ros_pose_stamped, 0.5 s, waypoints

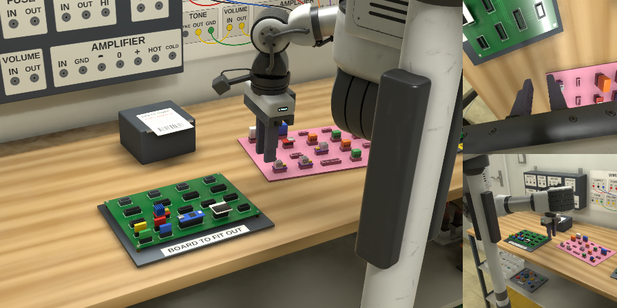R 583 -165 74, 1 0 -100, 93 -36 0, 24. Base. Camera -144 604 628, 64 -61 -47, -68 -73 2
pose: {position: {x: 0.5833, y: -0.1652, z: 0.0741}, orientation: {x: 0.826, y: 0.564, z: 0.003, w: 0.000}}
gripper: {position: 0.0236}
base: {forward: 0.0000, left: 0.0000, turn_left: 0.000}

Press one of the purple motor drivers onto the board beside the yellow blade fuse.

pose: {position: {x: 0.5977, y: -0.2181, z: 0.0604}, orientation: {x: 0.841, y: 0.541, z: 0.001, w: 0.002}}
base: {forward: 0.0004, left: -0.0001, turn_left: 0.000}
